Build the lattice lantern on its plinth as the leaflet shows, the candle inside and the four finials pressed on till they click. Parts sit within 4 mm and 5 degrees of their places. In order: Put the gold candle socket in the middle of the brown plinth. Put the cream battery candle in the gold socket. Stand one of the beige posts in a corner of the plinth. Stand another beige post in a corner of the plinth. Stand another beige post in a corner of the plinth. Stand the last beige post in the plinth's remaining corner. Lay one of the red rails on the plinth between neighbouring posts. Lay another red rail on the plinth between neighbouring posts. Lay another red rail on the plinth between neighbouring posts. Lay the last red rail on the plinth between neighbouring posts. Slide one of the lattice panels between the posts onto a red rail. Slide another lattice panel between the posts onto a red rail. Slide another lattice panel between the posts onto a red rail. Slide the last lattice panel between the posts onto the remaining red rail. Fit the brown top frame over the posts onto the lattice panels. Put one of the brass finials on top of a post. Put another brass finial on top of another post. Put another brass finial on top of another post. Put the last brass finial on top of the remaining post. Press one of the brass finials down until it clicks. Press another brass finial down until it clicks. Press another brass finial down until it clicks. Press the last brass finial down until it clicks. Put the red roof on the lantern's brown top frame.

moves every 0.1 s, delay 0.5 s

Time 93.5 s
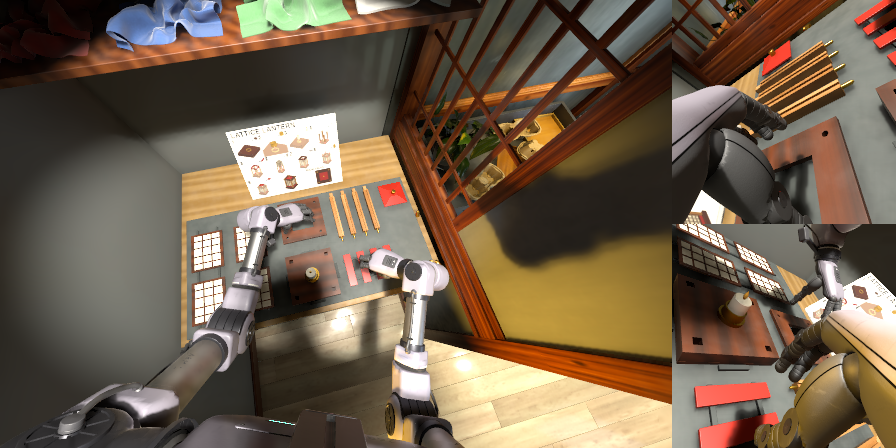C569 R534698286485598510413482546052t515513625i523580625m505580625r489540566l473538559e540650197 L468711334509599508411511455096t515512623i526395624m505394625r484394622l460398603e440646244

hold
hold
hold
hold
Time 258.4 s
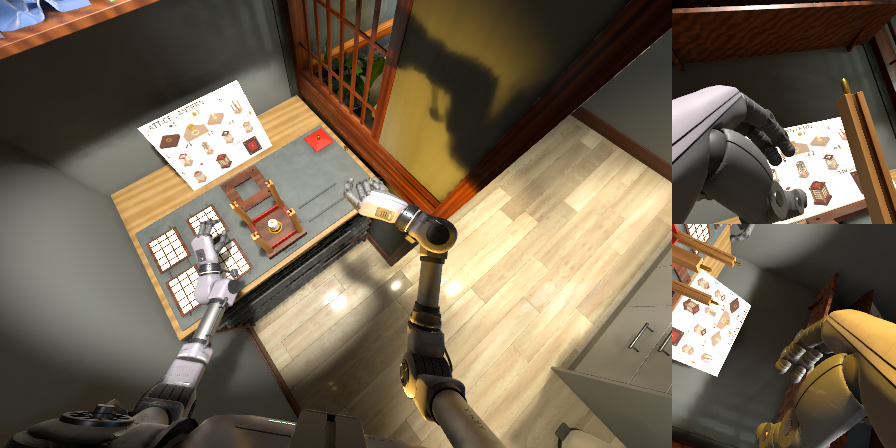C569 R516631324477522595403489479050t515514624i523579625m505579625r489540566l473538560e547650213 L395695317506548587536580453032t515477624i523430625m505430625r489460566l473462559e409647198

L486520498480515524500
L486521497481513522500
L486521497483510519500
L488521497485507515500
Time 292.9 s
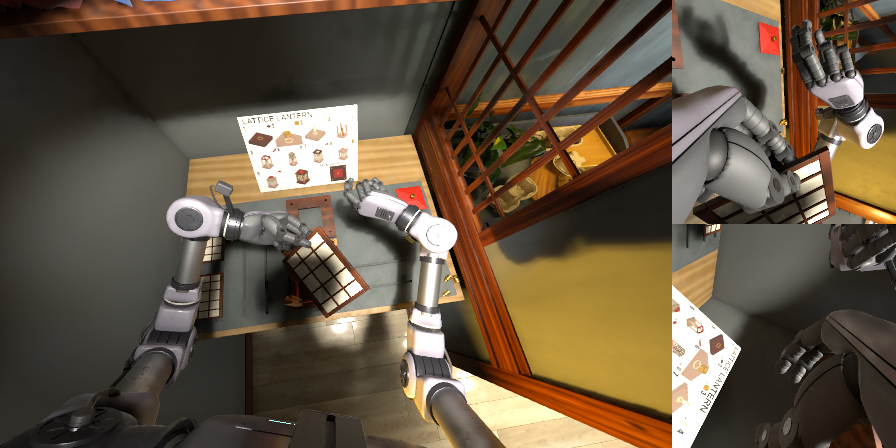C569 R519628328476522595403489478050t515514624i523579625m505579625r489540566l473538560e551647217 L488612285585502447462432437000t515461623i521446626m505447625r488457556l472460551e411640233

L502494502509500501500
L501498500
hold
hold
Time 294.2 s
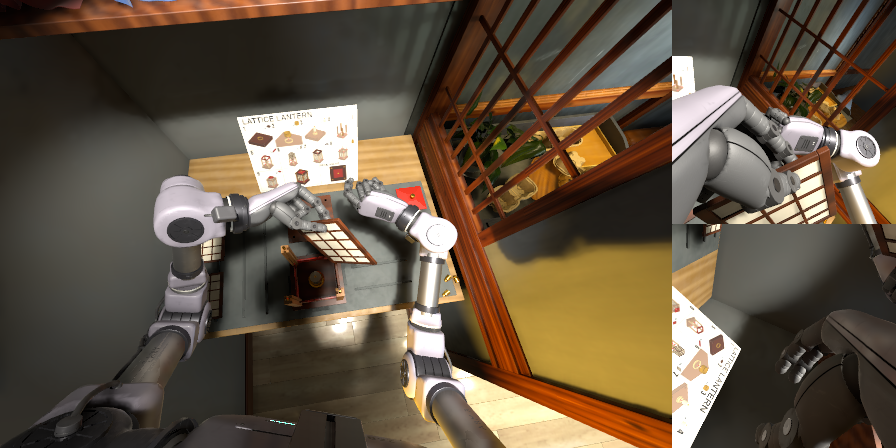C569 R519628328476522595403489478050t515514624i523579625m505579625r489540566l473538560e552647217 L495600289580549465465491407000t515461623i521446626m505447625r488457556l472460551e417639245

B475461502
B481470502
B490483501
hold
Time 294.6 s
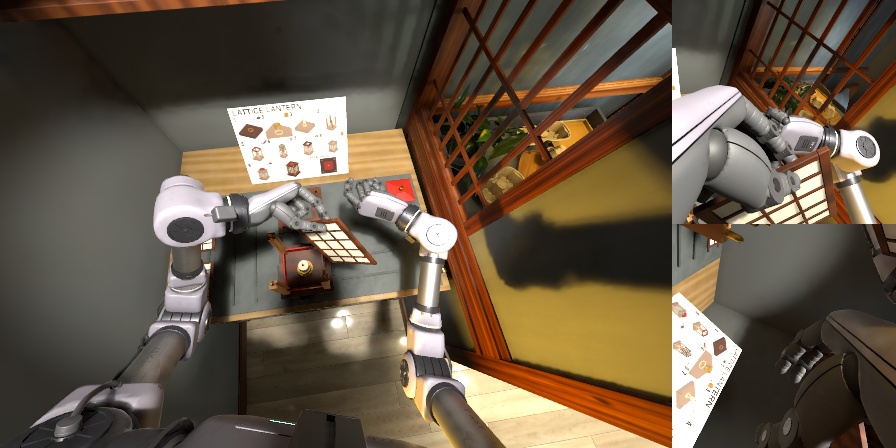C569 R517633327476522595403489478050t515514624i523579625m505579625r489540566l473538560e550652217 L493604288580549465465491407000t515461623i521446626m505447625r488457556l472460551e415643244

hold
hold
L500500500
hold
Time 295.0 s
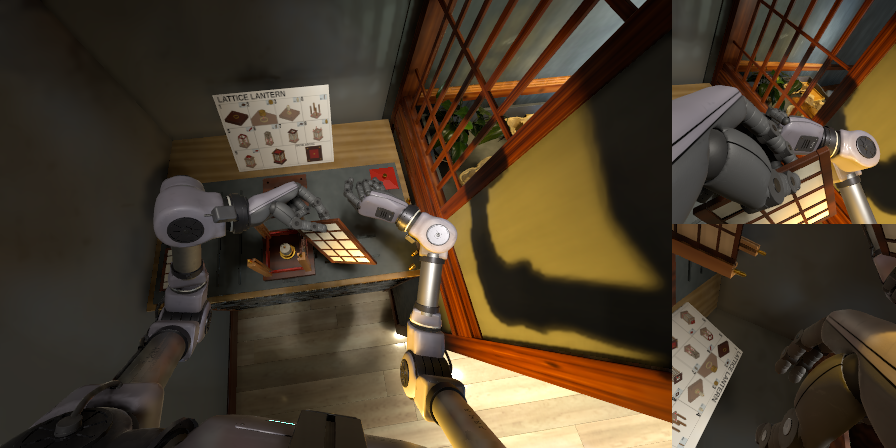C569 R517628329476522595403489478050t515514624i523579625m505579625r489540566l473538560e551646218 L493599290580549465465491407000t515461623i521446625m505447625r488457556l472460551e416638245

hold
L495502506502498504500
L488505513504496509500
L477508522506494515500
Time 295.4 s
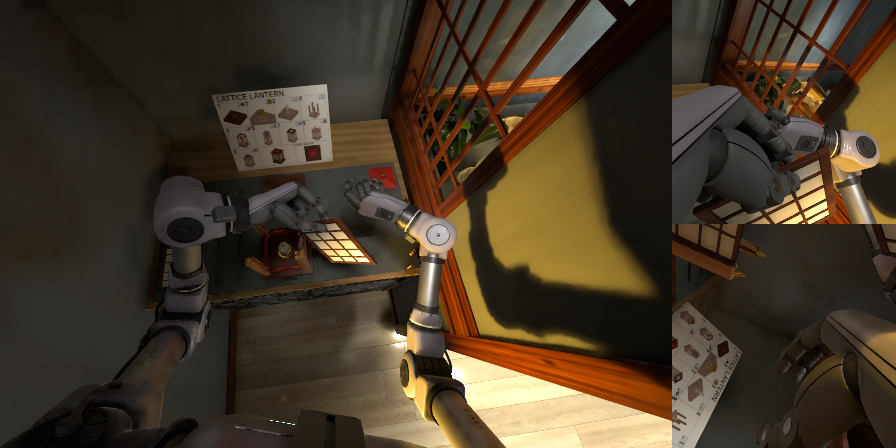C569 R517633329477522595403489479050t515514624i523579625m505579625r489540566l473538560e548652218 L493604290579549464464491407000t515461623i521446625m505447625r488457556l472460551e414643247

L469510529507491519500
L463510534507488521500
L461510535507487521500
L460510534506486520500
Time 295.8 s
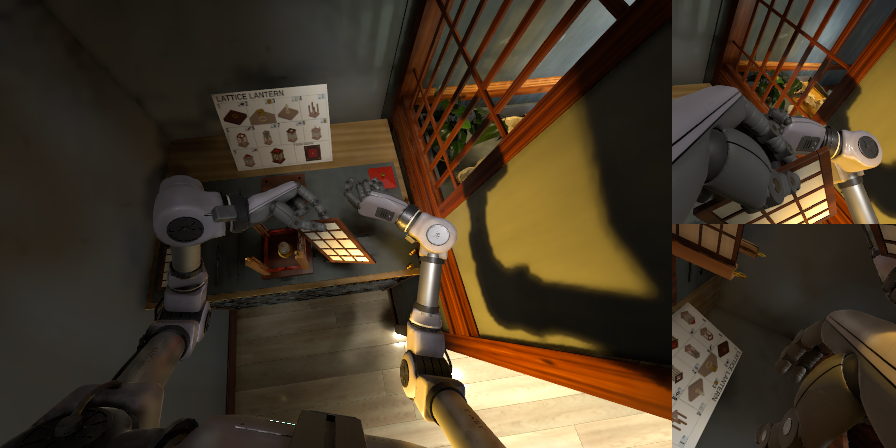C569 R517633329477522595403489479050t515514624i523579625m505579625r489540566l473538560e548652217 L492605291579551466465491407000t515461623i521446625m505447625r488457556l472460551e413642247

L460511533506486519500
L466512528506489516500
L473513522505491513500
L484512512503494508500
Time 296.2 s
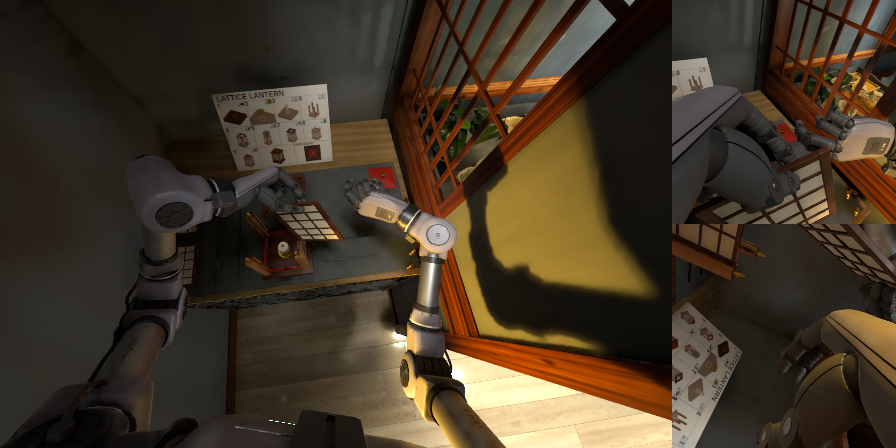C569 R517633329477522595403489479050t515514624i523579625m505579625r489540566l473538560e548652217 L479610304565574481480493402000t515461623i521446625m505447625r488457556l472460551e402634254

L493509505502498504500
hold
Lt502476490m500516489
hold
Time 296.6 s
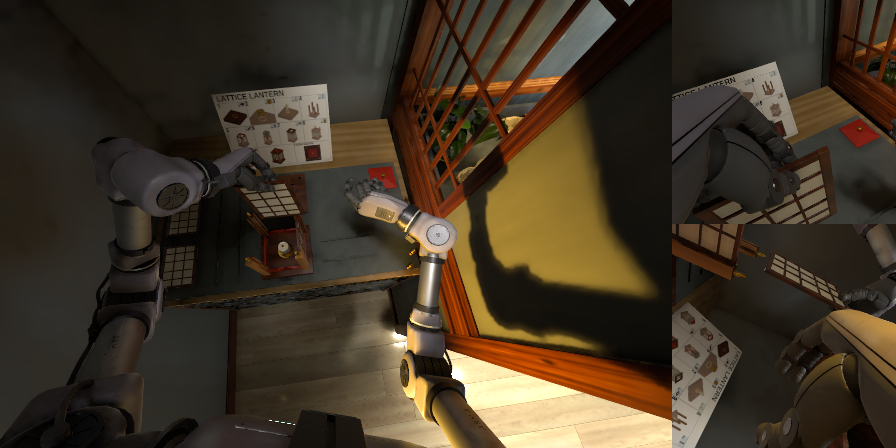C569 R517633329477522595403489479050t515514624i523579625m505579625r489540566l473538560e548652217 L461615319544590499500500400000t515461623i521446625m505447625r488457556l472460551e395628256

hold
L500501500501500501500
hold
L500502500501500501500
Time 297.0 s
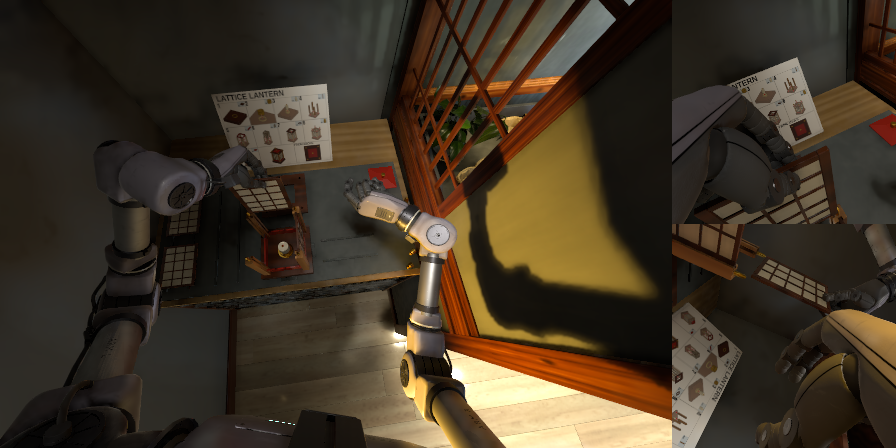C569 R517633329477522595403489479050t515514624i523579625m505579625r489540566l473538560e548652218 L456619323537593504505503400000t515461623i521446625m505447625r488457556l472460551e394628254

L500504501501500501500t503474489m500515491
L500508500501500501500
L500511500
L500510500
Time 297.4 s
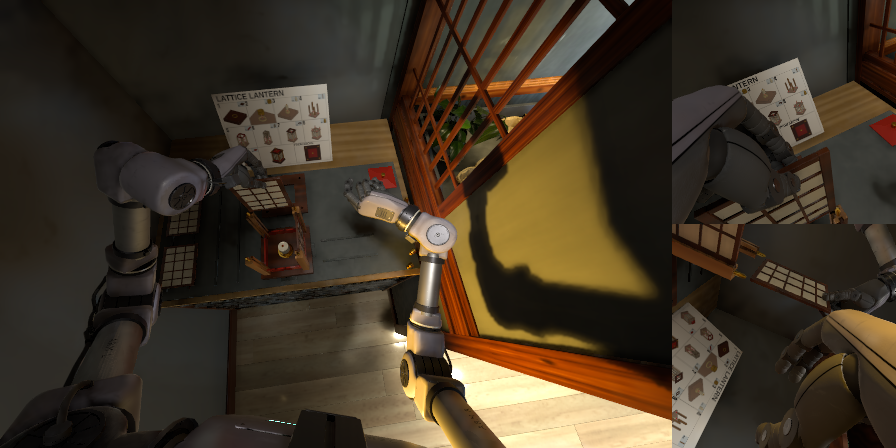C569 R517633329477522595403489479050t515514624i523579625m505579625r489540566l473538560e548652218 L456619323536593505505504400000t514462624i521447625m505448624r488457556l472460551e394628254

L500508500
L499505500
hold
L500500500
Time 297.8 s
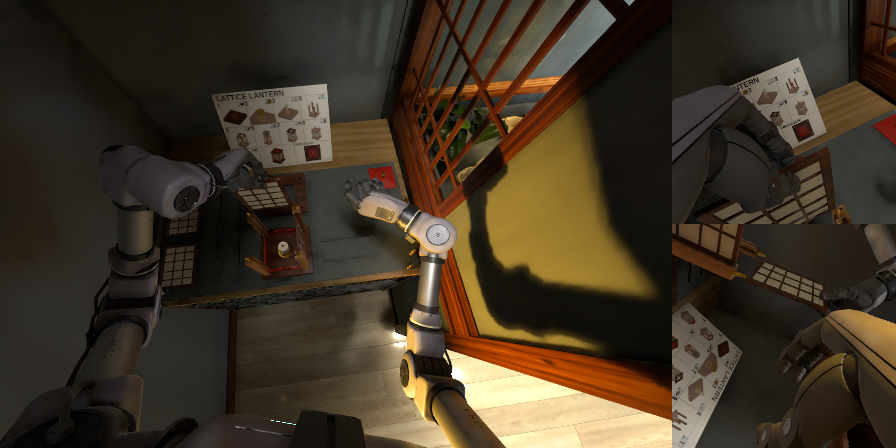C569 R517633329477522595403489479050t515514624i523579625m505579625r489540566l473538560e548652218 L456620323535593506505505400000t514462624i521447625m505448624r488457556l472460551e394629253

hold
hold
L500500501498500500500
L500499501497500500500
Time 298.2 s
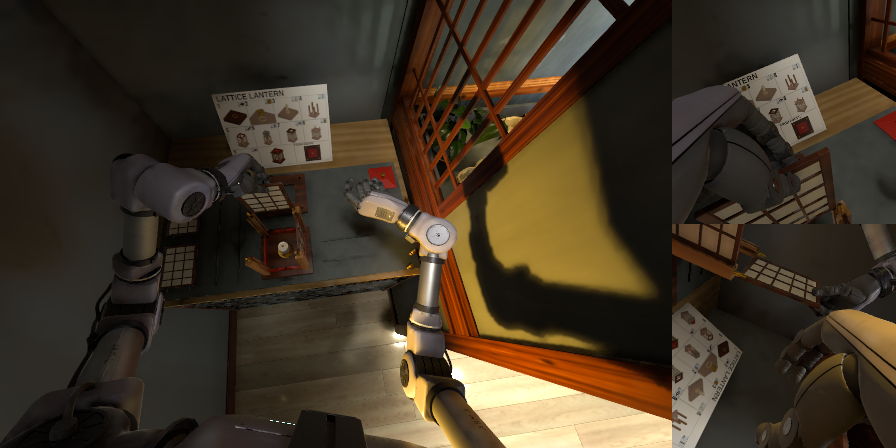C569 R517633329477522595403489479050t515514624i523579625m505579625r489540566l473538560e548652217 L456625323535593507505505400000t514462624i521447625m505448624r488457556l472460551e394631250

L500499501497500501500
L500499501497500501500
hold
L501500500499500500500
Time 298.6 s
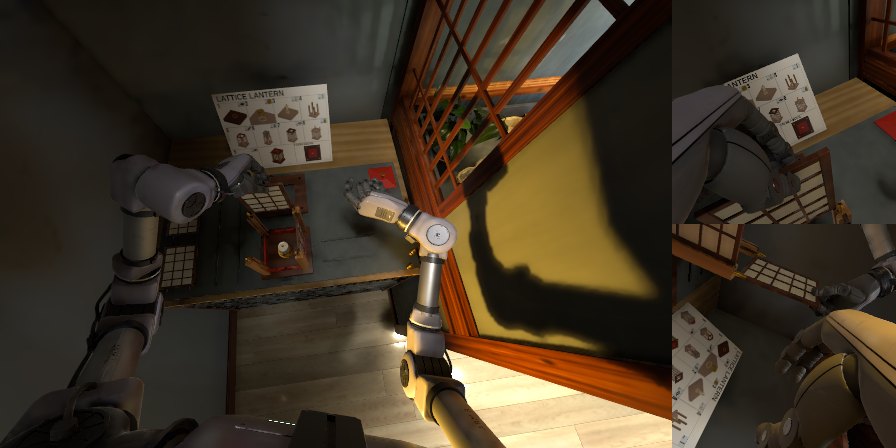C569 R517633329477522595403489479050t515514624i523579625m505579625r489540566l473538560e548652218 L456625323535593506505505400000t514462624i521447625m505448624r488457556l472460551e394631250

Lt504474489i499518491m500514492
L500500500
hold
hold
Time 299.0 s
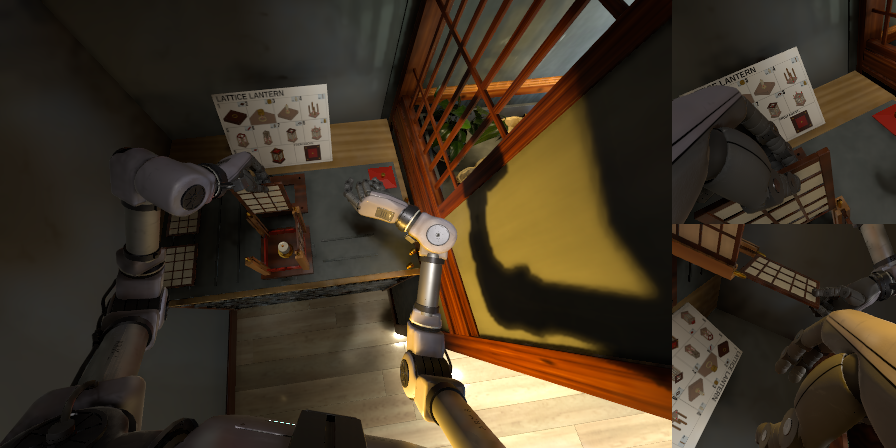C569 R517633329477522595403489479050t515514624i523579625m505579625r489540566l473538560e548652217 L456624323534594502505501400000t514462624i521447625m505448624r488457556l472460551e396631253

L499500501
hold
hold
hold
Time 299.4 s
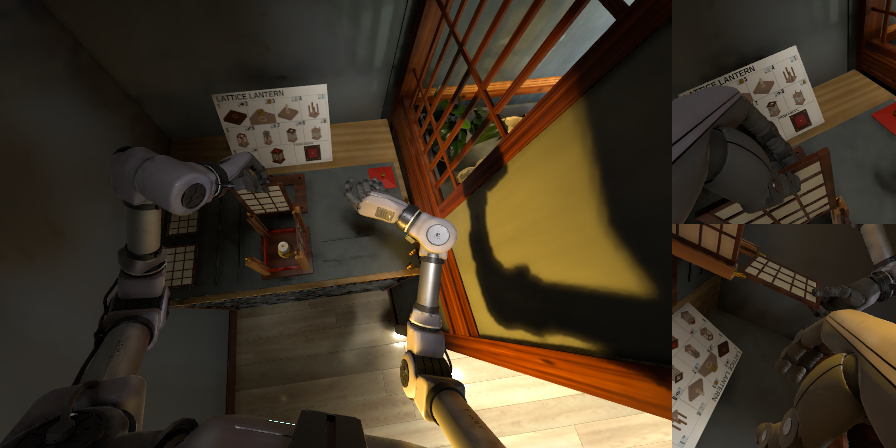C569 R517633329477522595403489479050t515514624i523579625m505579625r489540566l473538560e548652217 L456625323534594501505500400000t514462624i521447625m505448624r488457556l472460551e397631253

hold
L500501500500500501500
L500502500
L500503500
L500503500
L500504500
L500504500
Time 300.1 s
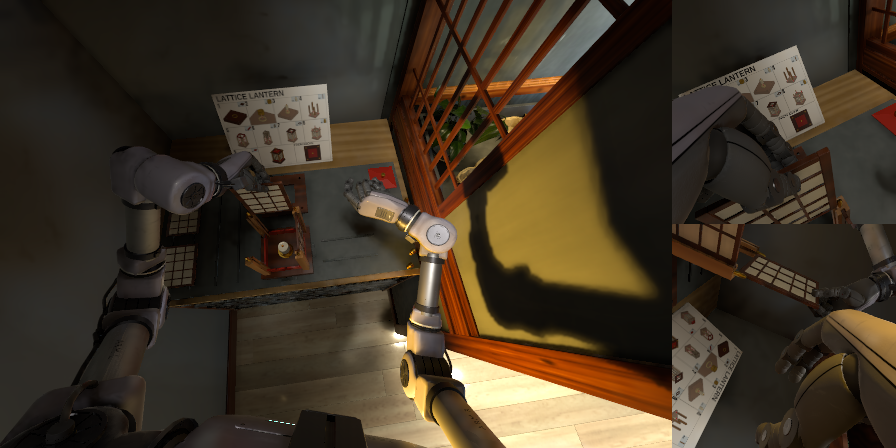C569 R517633329477522595403489479050t515514624i523579625m505579625r489540566l473538560e548652218 L456625323534594502505500400000t514463624i521447625m505448624r488457556l472460551e397631253

L500503500
hold
hold
hold
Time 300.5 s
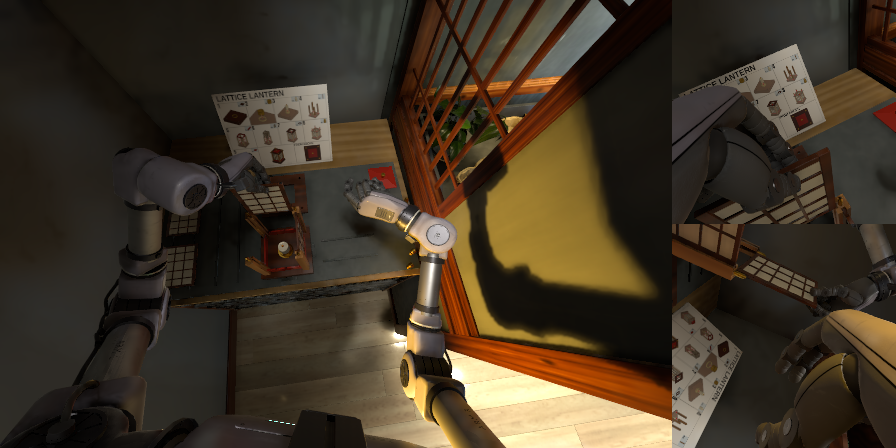C569 R517633329477522595403489479050t515514624i523579625m505579625r489540566l473538560e548652218 L456626323533594502505500400000t514463624i521447625m505448624r488457556l472460551e397632252

L500507500
L500516500
L500528500
L500539500
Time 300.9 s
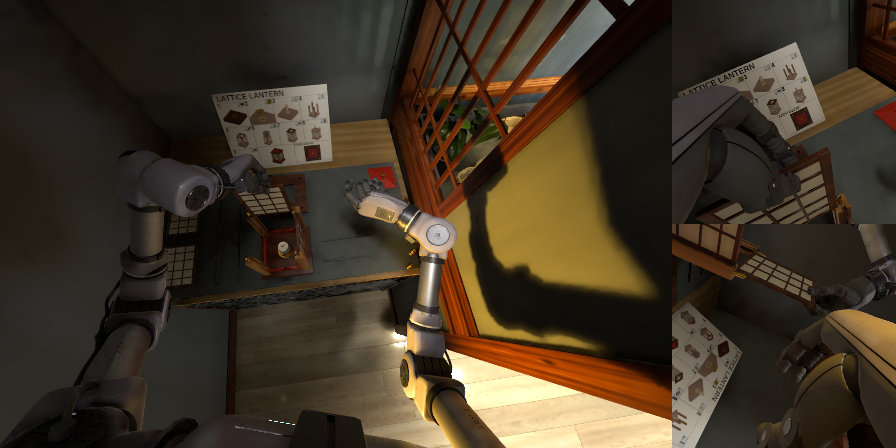C569 R517633329477522595403489479050t515514624i523579625m505579625r489540566l473538560e548652218 L456627323533594502505500400000t514463624i521447625m505448624r488457556l472460551e397632252

L500545500
L500547500
L500545500
L500541499
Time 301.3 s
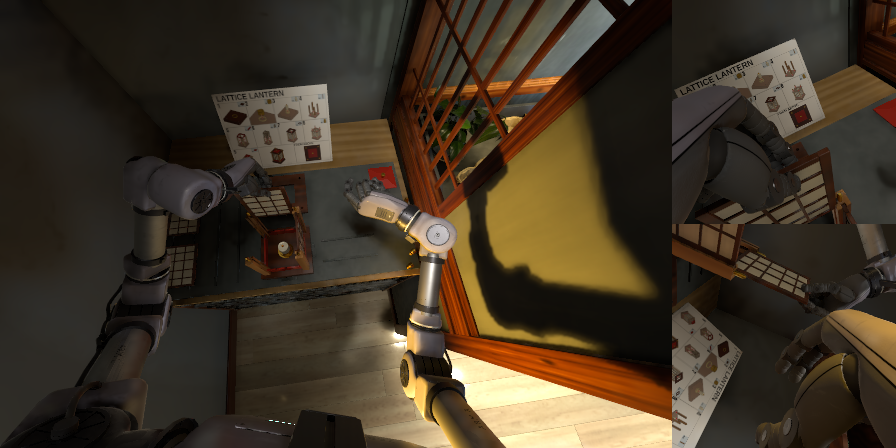C569 R517633329477522595403489479050t515514624i523579625m505579625r489540566l473538560e548652217 L456630323533594501505500400000t514463624i521447625m505448624r488457556l472460551e397633250

L499531499
L499522500
L500513500
L500506500
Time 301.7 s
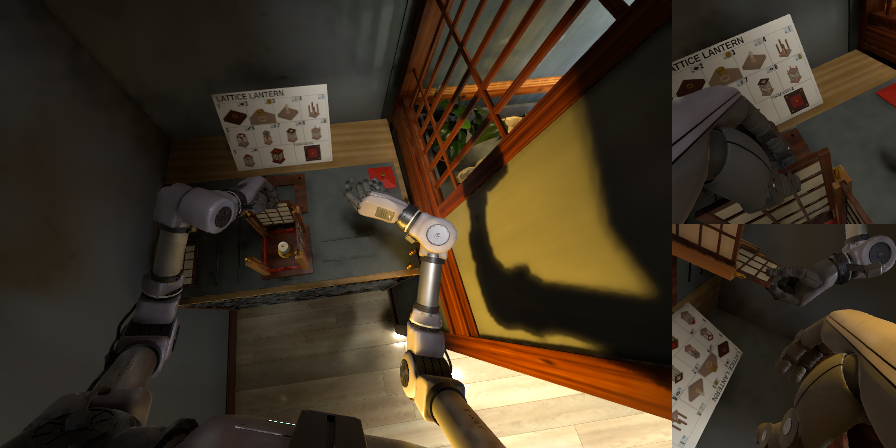C569 R517633329477522595403489479050t515514624i523579625m505579625r489540566l473538560e548652218 L456652324533594501504500400000t514463624i521447625m505448624r488457556l472460551e399640238

L500502500
hold
hold
L500500500t503480492i499514493m500510494
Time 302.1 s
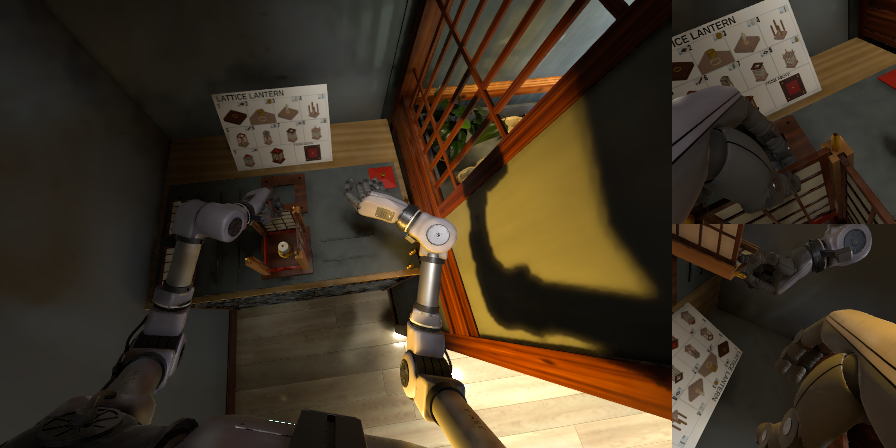C569 R517633329477522595403489479050t515514624i523579625m505579625r489540566l473538560e548651218 L456664323533594501505500400000t514463624i521447625m505448624r488457556l472460551e402643231

L500499500t501493498i500505498m500504498
Lt500501500i500499500m500499500
hold
L500498500i500499500m500499500
L498495501500499500500t500500499
L491486504499496498500t500502500i500497500m500497500
L484477509497492496500t500506500i501492500m500492500r500501503l500501502
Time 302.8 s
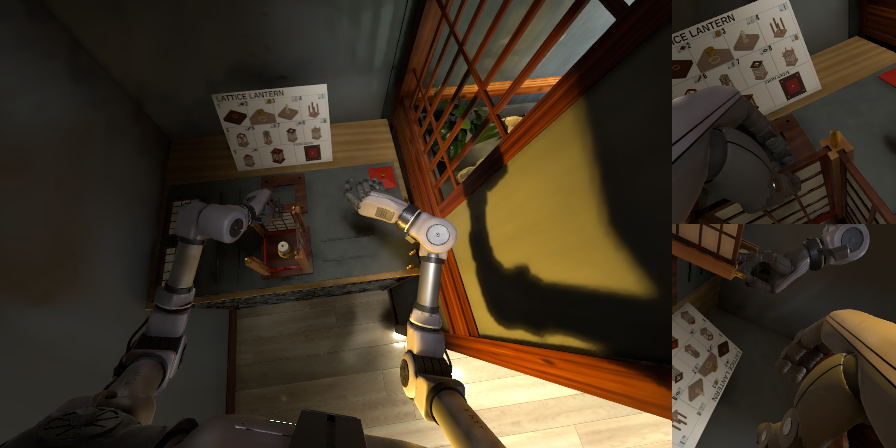C569 R517633329477522595403489479050t515514624i523579625m505579625r489540566l473538560e548652217 L456665323533594501505500400001t515463624i521447625m505448625r488457556l472460551e403644230

L473477516494482493500t500510500i501489500m500489500r500502506l500501504
L466483520491473489500t500511500i501488500m500488500r500503507l500501504
L464493518489467485500t500507500m500491500r500502506l500501505
L465503513487464483500t501502500r500501504
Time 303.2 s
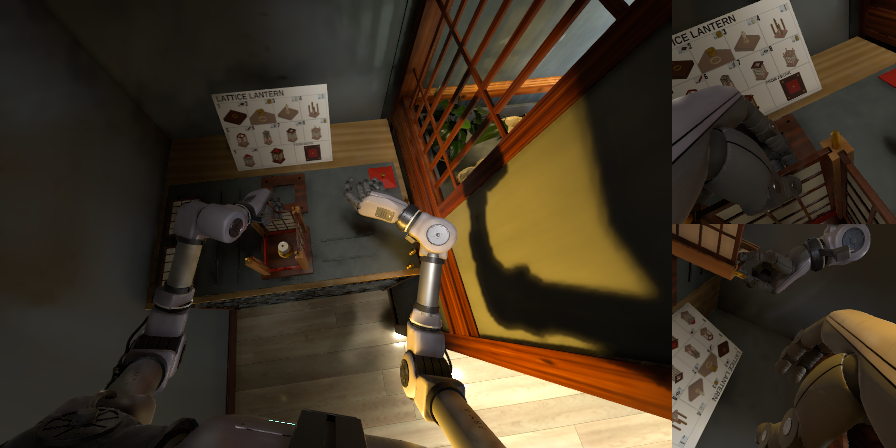C569 R517633329477522595403489479050t515514624i523579625m505579625r489540566l473538560e548652217 L456664323533594502505500400005t515465624i521445625m505446625r488457556l472460551e402643230

L471510506486464482500l500501503
L475512502487464482500r500500502l500501502
L477514499487463482500
L477514497487463482500
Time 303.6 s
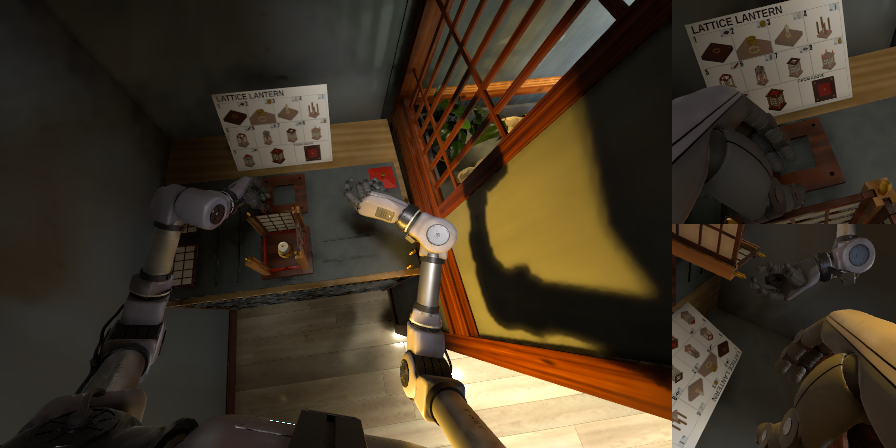C569 R517633329477522595403489479050t515514624i523579625m505579625r489540566l473538560e548652217 L445655330543590504530489405025t514474624i522434625m505435625r489459561l473461555e393636238

L478514496487462482500
L479514496487463484500
L479515495487462484500
L479513495488462485500
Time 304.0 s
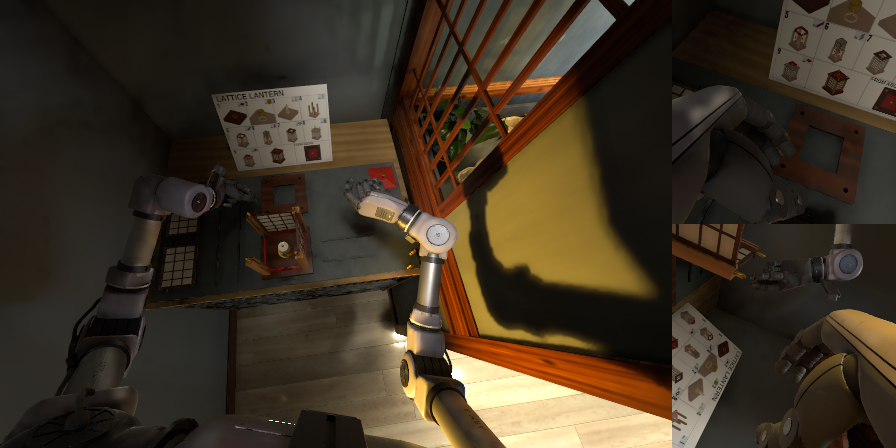C569 R517633329477522595403489479050t515514624i523579625m505579625r489540566l473538560e548652217 L433657334561577516567459438032t515476624i523430625m505430625r489460565l473462559e386630239

L480513494489461486500
L481513494489460486500
L481513493489461486500
L480512493489461487500
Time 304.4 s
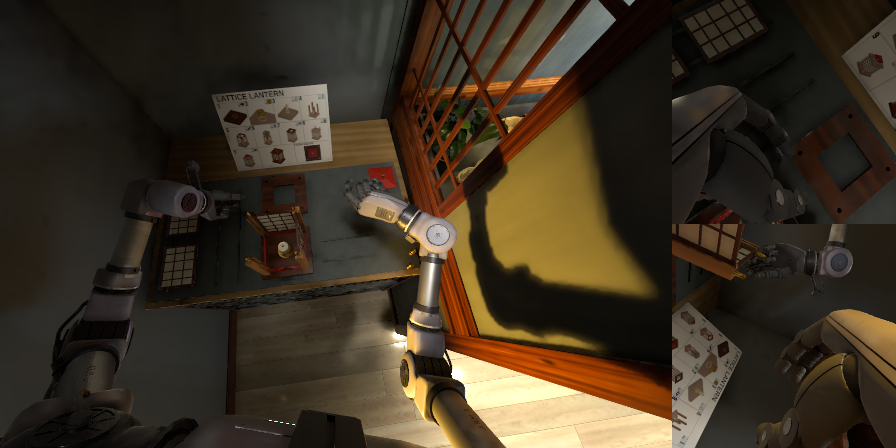C569 R517633329477522595403489479050t515514624i523579625m505579625r489540566l473538560e548652218 L423663333565565539573432492032t515476624i523430625m505430625r489460566l473462559e383628237

L480512494490460489500
L481512494490459489500
L482511494491460489500
L481512494491459490500
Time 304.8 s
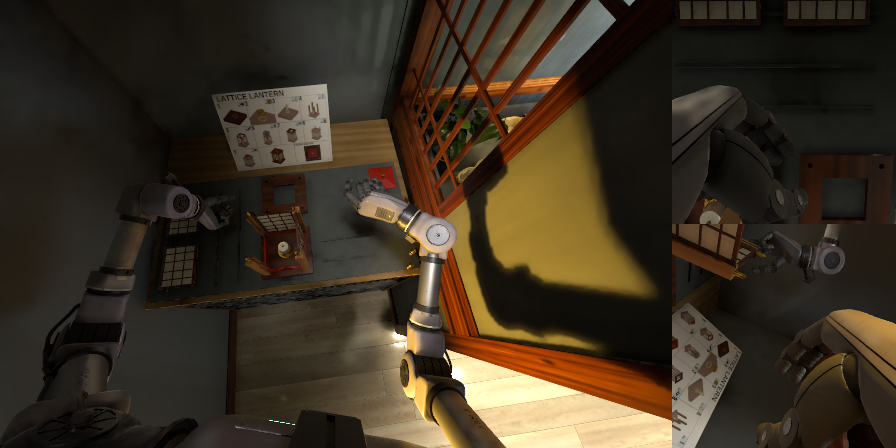C569 R517633329477522595403489479050t515514624i523579625m505579625r489540566l473538560e548652217 L413669332548561563545421542032t515476624i523430625m505430625r489460566l473462559e380626236

L481512494492459490500
L481511494492459491500
L480510494492458492500
L480510495493458492500
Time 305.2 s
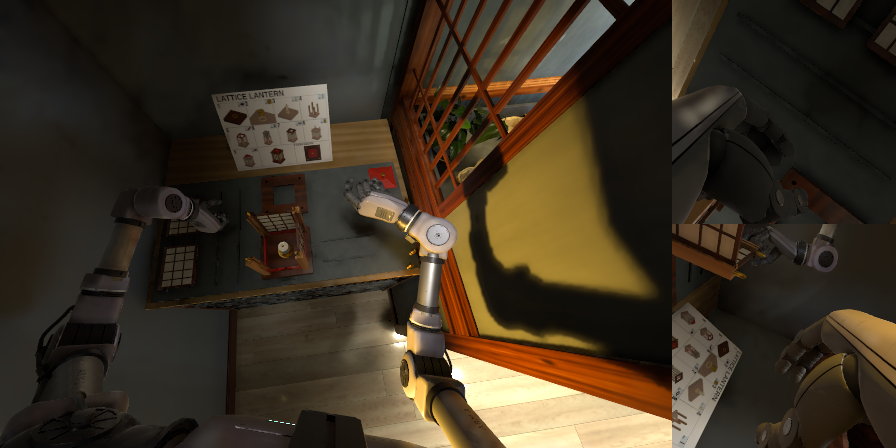C569 R517633329477522595403489479050t515514624i523579625m505579625r489540566l473538560e548652218 L404675329518565574496426567032t515476624i523430625m505430625r489460566l473462559e379625235

L479511495494458492500
L478512494494457493500
L479511494494458493500
L479511495495457493500
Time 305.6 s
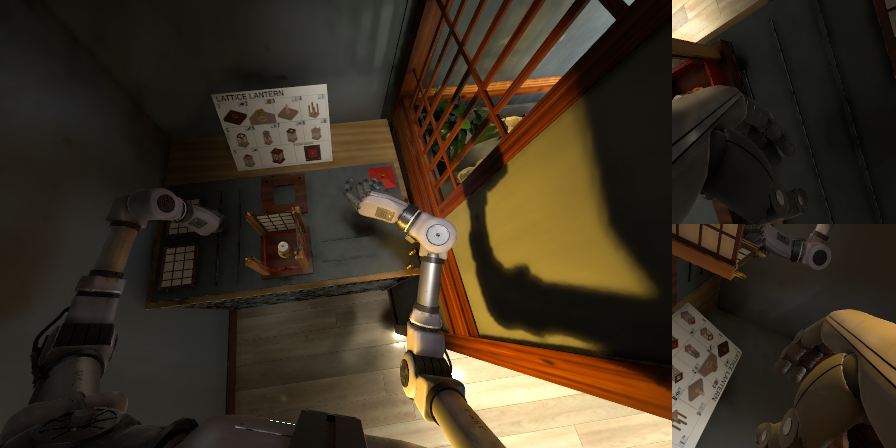C569 R517633329477522595403489479050t515514624i523579625m505579625r489540566l473538560e548652218 L394680326484575564444439557032t515476624i523430625m505430625r489460566l473462559e378624235

L478511495496458495500
L476511494496457495500
L476511494497458495500
L476511494497457495500
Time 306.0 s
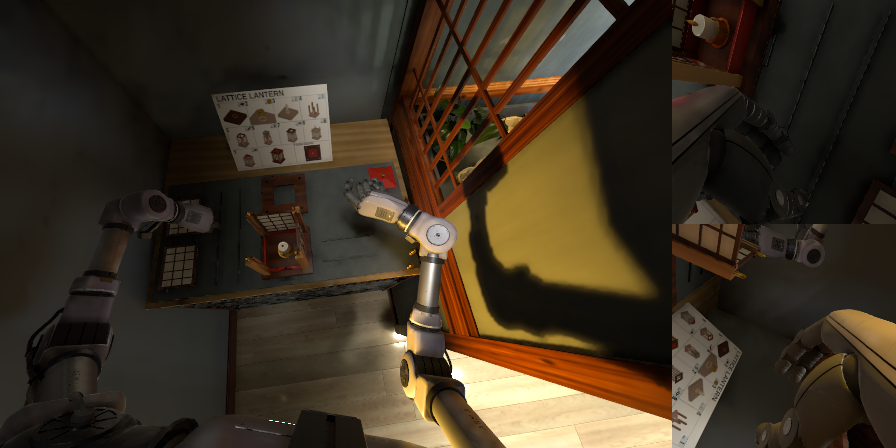C569 R517633329477522595403489479050t515514624i523579625m505579625r489540566l473538560e548652218 L383685323459584537414451515032t515476624i523430625m505430625r489460566l473462559e377623235

L476511493498458495500
L475512493498457495500
L474512492499457495500
L474512493500458496500
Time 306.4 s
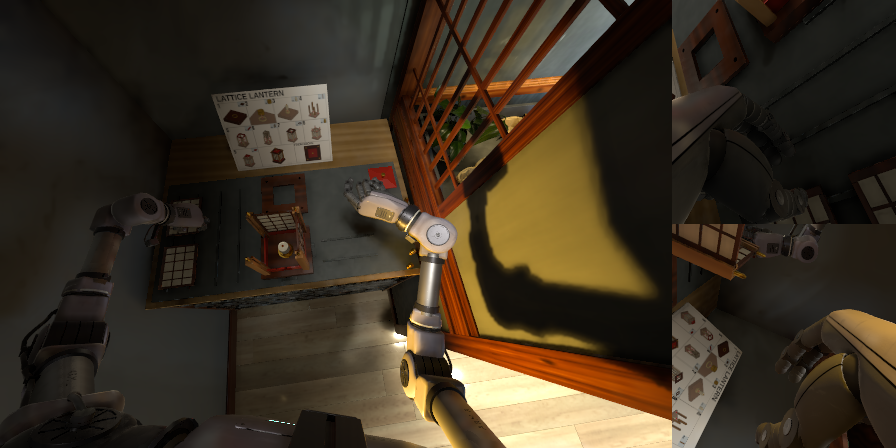C569 R517633329477522595403489479050t515514624i523579625m505579625r489540566l473538560e548652218 L373691319455589501418459461032t515476624i523430625m505430625r489460566l473462559e376622236

L476513493500462497500
L480515494500468497500
L487514495501478498500
L494511497501489500500
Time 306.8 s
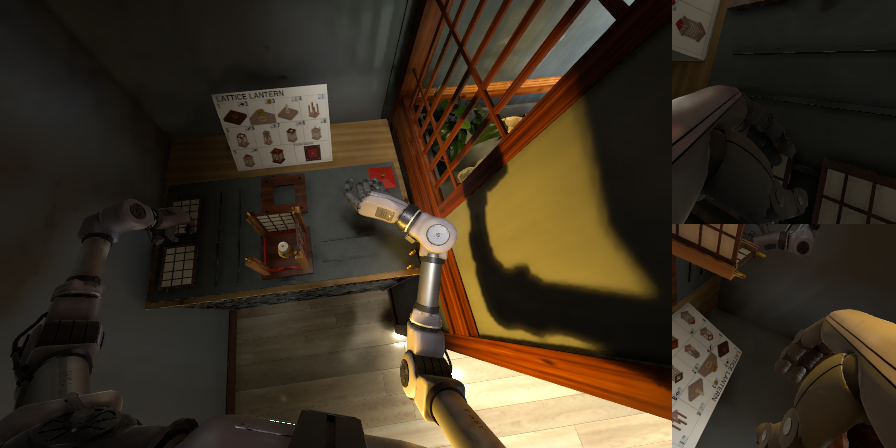C569 R517633329477522595403489479050t515514624i523579625m505579625r489540566l473538560e548652217 L363696315472592472455461419032t515476624i523430625m505430625r489460566l473462559e375620236

L498506499500496501500
L500502500
hold
hold
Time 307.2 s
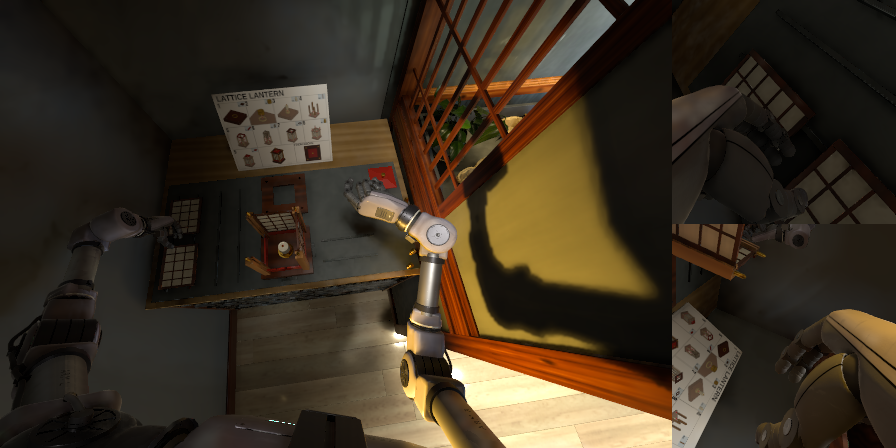C569 R517633329477522595403489479050t515514624i523579625m505579625r489540566l473538560e548652218 L353702312498592462505462408032t515476624i523430625m505430625r489460566l473462559e375619237

L500504501
L500509501
L500513501
L500514500
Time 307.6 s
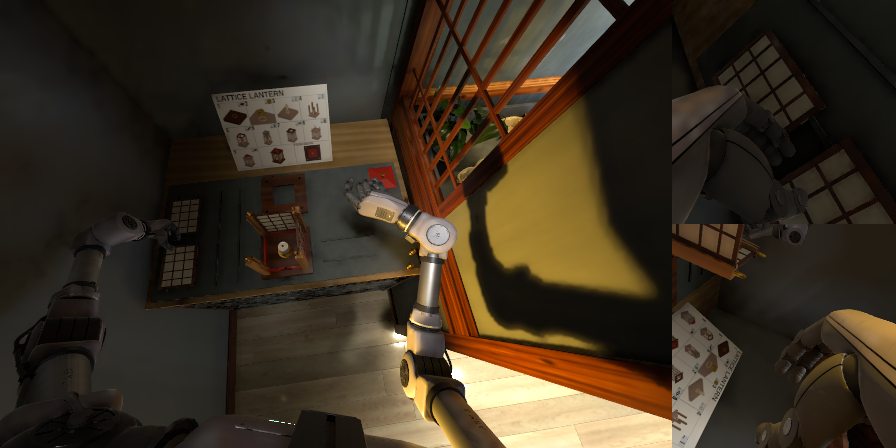C569 R517633329477522595403489479050t515514624i523579625m505579625r489540566l473538560e548652217 L352705311502593463515463408032t515476624i523430625m505430625r489460566l473462559e375620237

L500511499
L501507496
L501504490
L501501483
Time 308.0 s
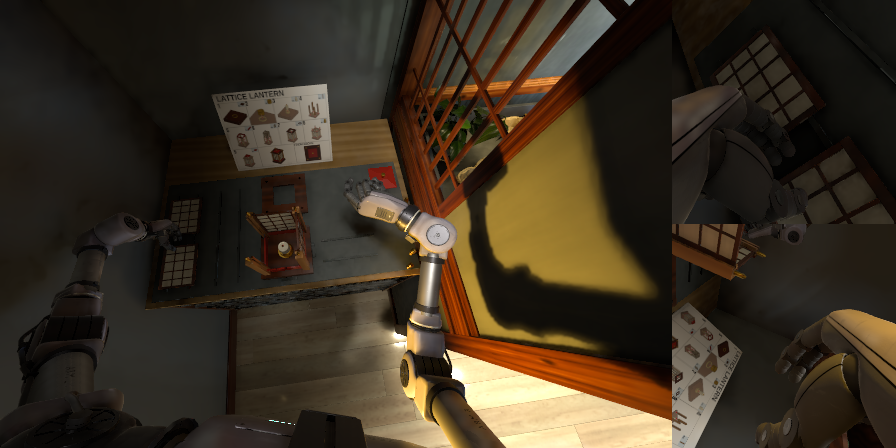C569 R517633329477522595403489479050t515514624i523579625m505579625r489540566l473538560e548652217 L352707311501593462514463408032t515476624i523430625m505430625r489460566l473462559e376621238

L501500474
L503500468
L505500468
L505500471
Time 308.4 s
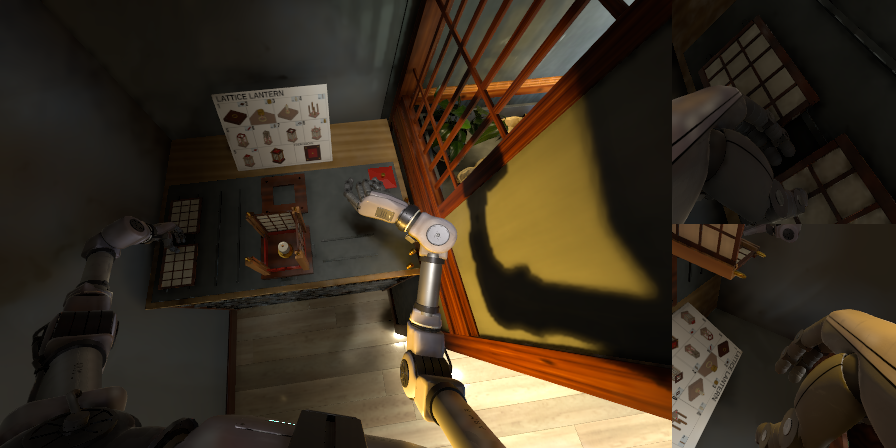C569 R517633329477522595403489479050t515514624i523579625m505579625r489540566l473538560e548652217 L352711311501593462514463408032t515476624i523430625m505430625r489460566l473462559e379623240

L504500480
L502497489
L502491495500501499500
L503486498501504497500
